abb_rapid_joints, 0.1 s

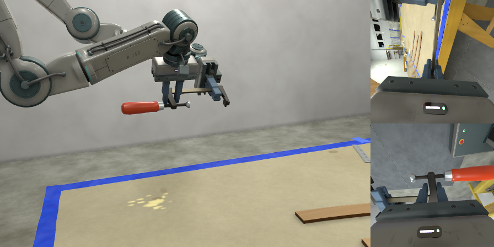R joints 12 -1 95 28 -106 -79, 514 -137 141, -1 46 -89, -100 4 3, 22. L joints 41 -15 32 53 -74 -7, 652 -138 134, -5 -89 -46, -2 46 -89, 5. Torso joints 888. Camera 224 -1053 330, 32 91 -26, 94 -35 -5
T_ROB_R: MoveAbsJ [12.3,-1.1,94.8,27.6,-106.1,-78.7], vmax, fine, tool0;
T_ROB_R: g_MoveTo 21.9;
T_ROB_L: MoveAbsJ [40.5,-15.4,32.0,53.3,-74.0,-6.7], vmax, fine, tool0;
T_ROB_L: g_MoveTo 5.3;
Set_torso [888.2];

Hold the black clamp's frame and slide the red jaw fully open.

T_ROB_R: MoveAbsJ [11.8,-0.8,95.7,28.1,-105.9,-78.9], vmax, fine, tool0;
T_ROB_R: g_MoveTo 0.3;
T_ROB_L: MoveAbsJ [40.2,-15.5,32.6,53.1,-74.0,-6.5], vmax, fine, tool0;
T_ROB_L: g_MoveTo 0.6;
